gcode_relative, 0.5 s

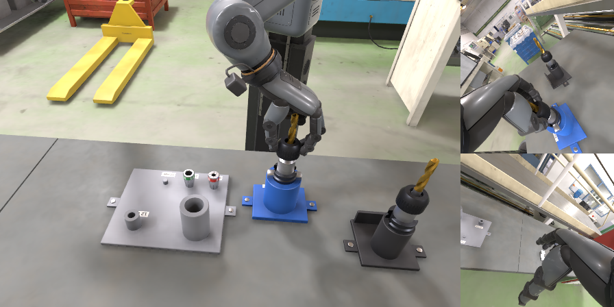R 560 -231 344, 0 0 -100, 100 0 0, 96, tips 17 -13 122, 29 106 124, 6 107 125, -18 107 121. L 571 288 162, 0 0 -100, 48 -88 0, 34, tips 17 -20 124, 26 -70 125, 6 -71 125, -14 -43 56. Base. Camera 1011 411 519, -66 -37 -65, -50 87 2

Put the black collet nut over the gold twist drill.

T2 G91 G1 X0.1 Y0.2 Z-5.0 A0.1 B-0.1 C-0.5 S19.4
